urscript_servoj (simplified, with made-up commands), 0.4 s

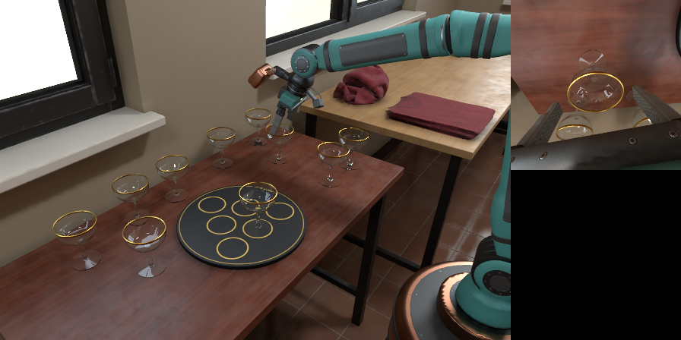R joints -15 3 104 2 52 -6, 731 185 896, 33 12 -94, -34 94 0, 110. Camera -98 1020 1428, 65 -56 -52, -66 -75 -1
servoj([-0.2612, 0.0563, 1.8225, 0.0334, 0.9027, -0.0982])
rq_move(0)

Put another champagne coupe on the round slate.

servoj([-0.2637, 0.0992, 1.8531, 0.0344, 0.8295, -0.0985])
